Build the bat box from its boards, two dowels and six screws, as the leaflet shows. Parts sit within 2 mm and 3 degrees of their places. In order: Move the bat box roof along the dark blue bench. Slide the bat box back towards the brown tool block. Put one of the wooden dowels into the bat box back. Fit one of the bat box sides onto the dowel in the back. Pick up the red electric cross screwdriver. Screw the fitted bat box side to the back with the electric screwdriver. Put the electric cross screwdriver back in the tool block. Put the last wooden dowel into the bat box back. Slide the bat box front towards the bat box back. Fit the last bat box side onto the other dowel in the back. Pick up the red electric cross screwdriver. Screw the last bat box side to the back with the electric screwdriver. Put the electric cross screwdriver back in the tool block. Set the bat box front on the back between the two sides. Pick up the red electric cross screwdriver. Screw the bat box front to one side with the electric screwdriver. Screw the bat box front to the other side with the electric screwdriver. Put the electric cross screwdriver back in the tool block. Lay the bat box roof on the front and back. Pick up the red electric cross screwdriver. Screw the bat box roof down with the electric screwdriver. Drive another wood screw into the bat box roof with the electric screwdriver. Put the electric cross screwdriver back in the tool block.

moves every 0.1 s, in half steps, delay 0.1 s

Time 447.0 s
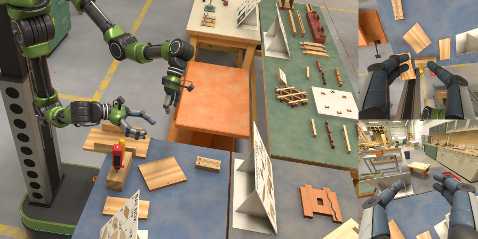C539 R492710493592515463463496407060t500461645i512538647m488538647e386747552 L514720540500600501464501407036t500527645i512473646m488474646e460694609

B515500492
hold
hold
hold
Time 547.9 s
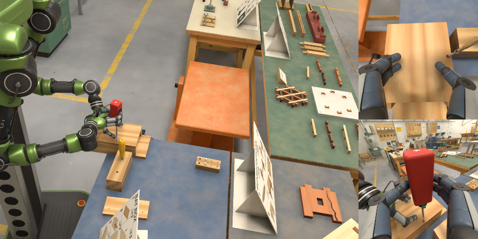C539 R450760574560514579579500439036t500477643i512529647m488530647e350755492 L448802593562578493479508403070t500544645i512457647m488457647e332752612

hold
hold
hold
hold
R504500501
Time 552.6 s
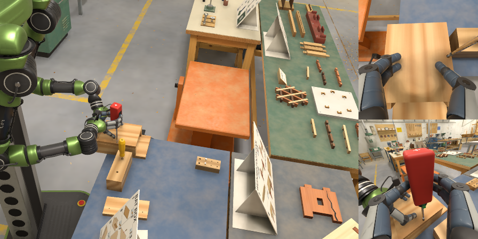C539 R450764574560513579580500440035t500477643i512529647m488530647e350755492 L448802593562578493479508403070t500544645i512457647m488457647e332752612

R504512501
hold
hold
R502512501
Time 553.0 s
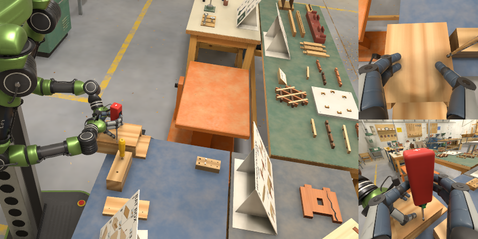C539 R450765574560513579580500440035t500477643i512529647m488530647e350755492 L448802593562578493479508403070t500544645i512457647m488457647e332752612

hold
R502514501
Lt500496501
hold
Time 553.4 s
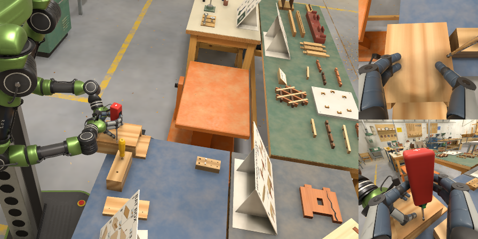C539 R450765574560513579580500440036t500477643i512529647m488530647e350755492 L448802593562578493479508403070t500544645i512457647m488457647e332752612

R503514500
hold
hold
Lt500497500
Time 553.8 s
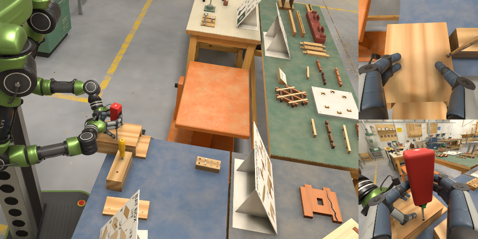C539 R450765574560513579580500440036t500477643i512529647m488530647e350755492 L448802593562578492479507403070t500544646i512457647m488457647e332752612

R504514501
hold
hold
hold
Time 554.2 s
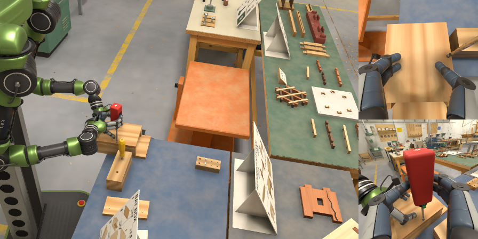C539 R450765574560513579580500440036t500477643i512529647m488530647e350755492 L448802593562578493479508403070t500544646i512457647m488457647e332752612

R503512500
hold
Rt500533482m500470490
hold
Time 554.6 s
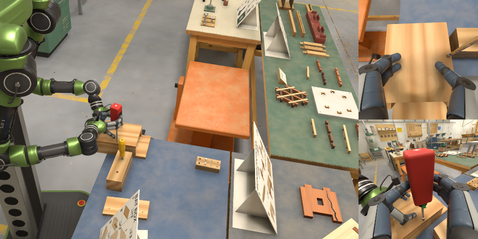C539 R450765574560513579580500440036t500477643i512529647m488530648e350755492 L448802593562578493479508403070t500544646i512457647m488457647e332752612

Lm500508500
hold
hold
hold
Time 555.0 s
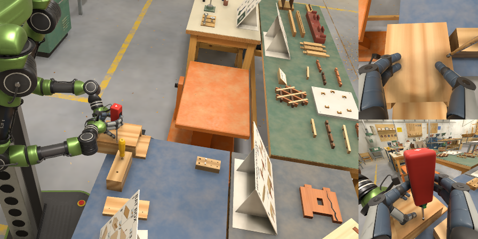C539 R450765574560513579580500440035t500478642i512530648m488531648e350755492 L448802593562578493479508403070t500544646i512457647m488457647e332752612

hold
hold
hold
hold
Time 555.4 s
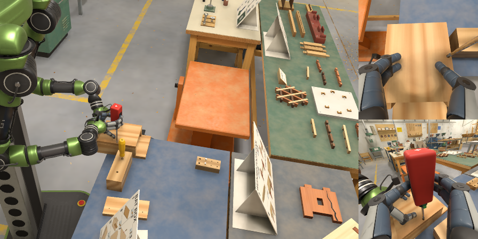C539 R450766574560513579580500440035t500478642i512530648m488531648e350755492 L448802593562578493479508403070t500544646i512457647m488457647e332752612

hold
hold
hold
hold
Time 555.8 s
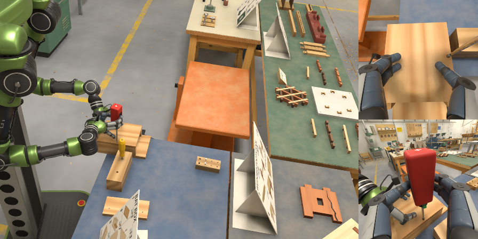C539 R450766574560513579580500440035t500478642i512530648m488531648e350755492 L448802593562578493479508403070t500544646i512457647m488457647e332752612

hold
hold
hold
hold
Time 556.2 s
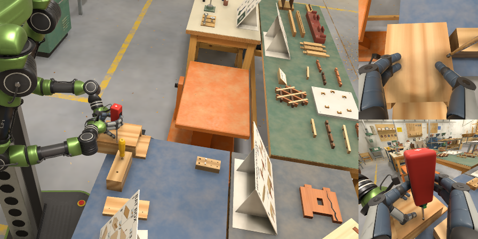C539 R450766574560513579580500440035t500478642i512531648m488531648e350755492 L448802593562578493479508403070t500544646i512457647m488457647e332752612

R503510500
hold
R503512500
hold
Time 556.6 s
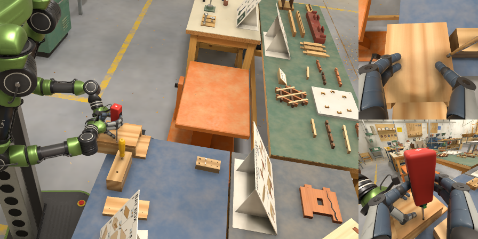C539 R450766574560513579580500440035t500478642i512531648m488531648e350755492 L448802593562578493479508403070t500544646i512457647m488457647e332752612

hold
Lt500497500
hold
R504514501
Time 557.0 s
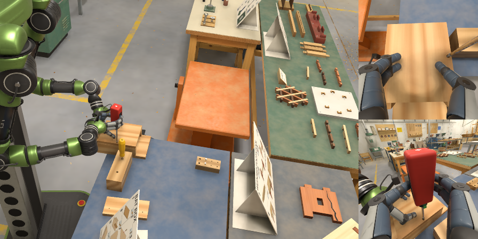C539 R450766574560513579580500440035t500478642i512531648m488531648e350755492 L448802593562578493479508403070t500544645i512457647m488457647e332752612

hold
hold
R502514501t500531484i500468489m500468489
hold
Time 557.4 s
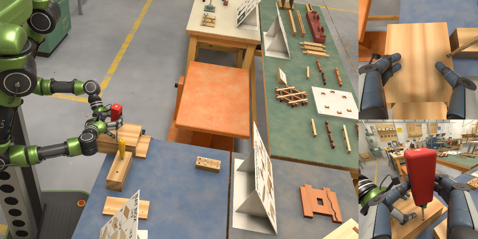C539 R450766574560513579580500440035t500478642i512531648m488531648e350755492 L448802593562578493479508403070t500544645i512457647m488457647e332752612

R503514500
R503514500
R503516500
hold
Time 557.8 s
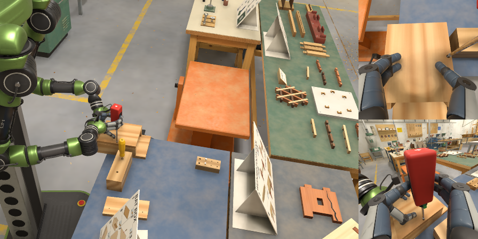C539 R450766574560513579580500440035t500478642i512531648m488531648e350755492 L448802593562578493479508403070t500544645i512457647m488457647e332752612

hold
Lt500496501
R503516500
hold
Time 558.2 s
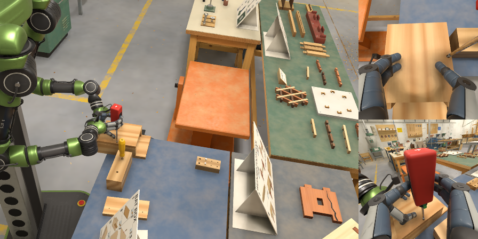C539 R450766574560513579580500440035t500478642i512531648m488531648e350755492 L448802593562578493479508403070t500544645i512457647m488457647e332752612

Lm500507500
R504516501
hold
R504516501
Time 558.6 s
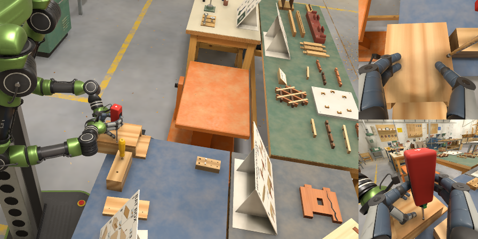C539 R450766574560513579580500440035t500478642i512531648m488531648e350755492 L448802593562578493479507403070t500544646i512457647m488457647e332752612

R503516500
Lt500497500
R503518500
hold
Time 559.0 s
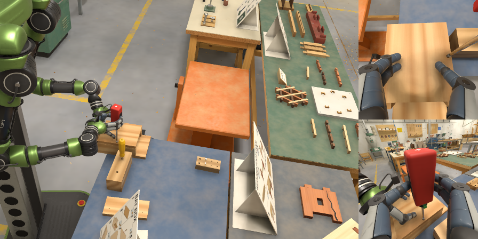C539 R450766574560513579580500440035t500478642i512531648m488531648e350755492 L448802593562578493479508403070t500544646i512457647m488457646e332752612

hold
Rt500529487i500468488m500467488
R503518500
hold
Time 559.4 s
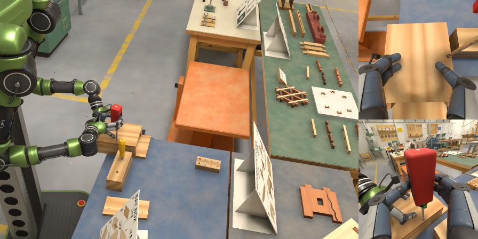C539 R450767574560513579580500440036t500478642i512531648m488531648e350755492 L448802593562578493479508403070t500544645i512457647m488457646e332752612

hold
R503518500
hold
hold
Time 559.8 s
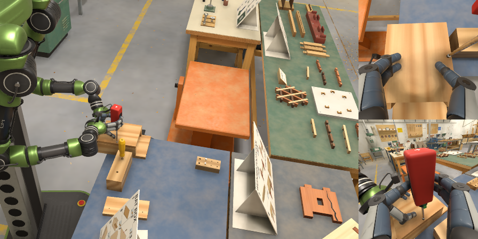C539 R450767574559513579580500440036t500478642i512531648m488531648e350755492 L448802593562578493479508403070t500544645i512457647m488457646e332752612

R504518501
hold
R504518501
R503518500
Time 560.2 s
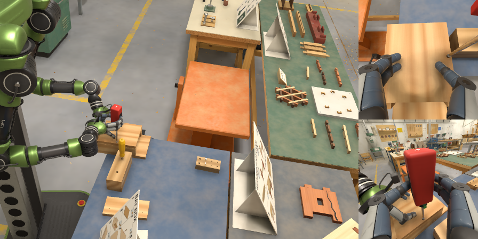C539 R450767574559513579580500440036t500478642i512531648m488531648e351755492 L448802593562578493479508403070t500544645i512457647m488457646e332752612

hold
R503520500
hold
hold
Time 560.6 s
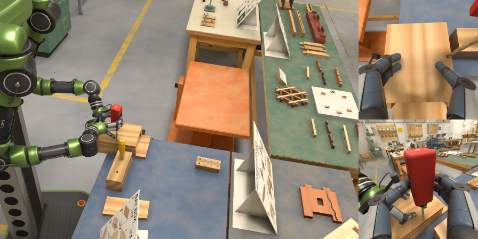C539 R450767574559513579580500440036t500478642i512531648m488531648e351755492 L448802593562578493479508403070t500544645i512457647m488457646e332752612

Lm500507501
R503520500
hold
hold
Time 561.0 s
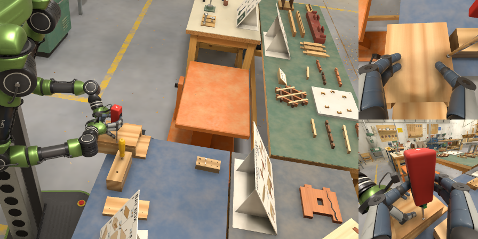C539 R450767574559512580580500440036t500478642i512531648m488531648e351755492 L448802593562578493479508403070t500544645i512457647m488457647e332752612

R503520500
hold
hold
Lm500506500
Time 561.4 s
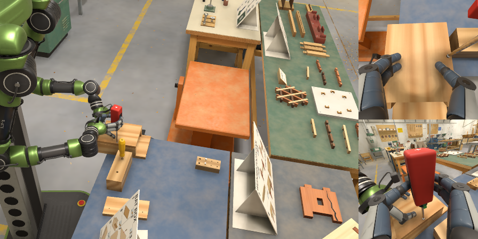C539 R450768574559512580580500440036t500478642i512531648m488531648e351755492 L448802593562578493479508402070t500544645i512457647m488457647e332752612

hold
Lt500497501
hold
hold
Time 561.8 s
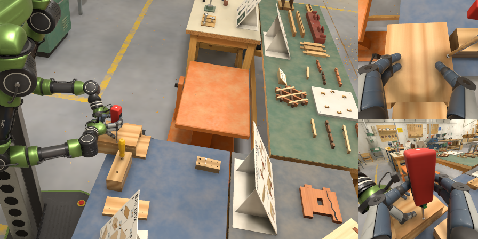C539 R450768574559513580580500440036t500478642i512531648m488531648e350755492 L448802593562578493479508403069t500544646i512457647m488457647e332752612

hold
hold
hold
hold
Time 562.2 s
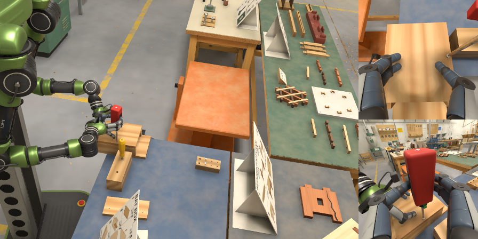C539 R450768574559513580580500440036t500478642i512531648m488531648e350755492 L448802593562578493479508403069t500544646i512457647m488457647e332752612

Lm500506499
Lt500497500
hold
Lt500498500
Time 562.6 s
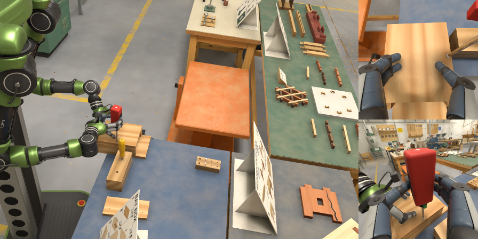C539 R450768574559513580580500440036t500478642i512531648m488531648e350755492 L448802593562578492479507403069t500544646i512457647m488458646e332752612

hold
Lm500505501
hold
hold
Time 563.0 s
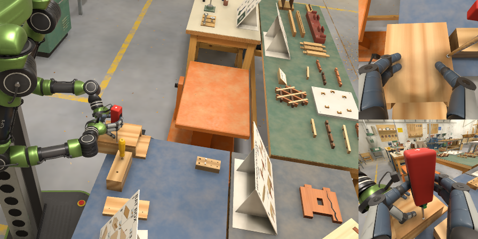C539 R450768574559513580580500440036t500478642i512531648m488531648e350755492 L448802593562578492479507403069t500544645i512457647m488458646e332752612

hold
Lm500504501
R504518501
hold
